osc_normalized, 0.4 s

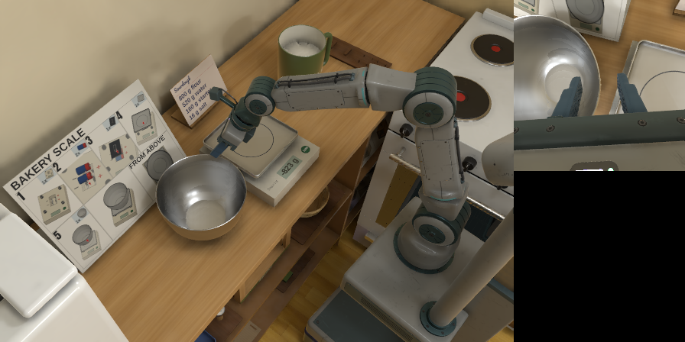R 577 262 178, 40 29 -87, 46 -88 -9, 44. Camera -37 769 1182, 40 -42 -82, -73 -69 0

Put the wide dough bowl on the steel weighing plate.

[0.021, 0.039, -0.210, 0.000, 0.000, 0.000, 0.27]
